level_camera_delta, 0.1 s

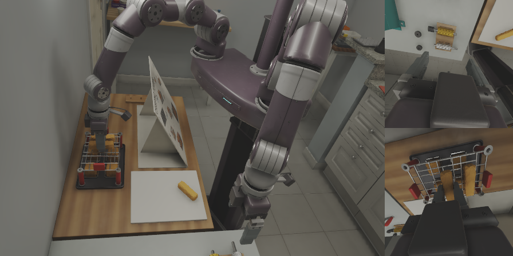R -211 705 762, 1 100 1, -16 -1 99, 25. L 214 596 421, 0 100 1, -16 -1 99, 94. Base. Camera 822, 10 61 79, 99 -15 0

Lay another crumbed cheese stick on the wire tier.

R500511500500500500498 L500500500 B500500500
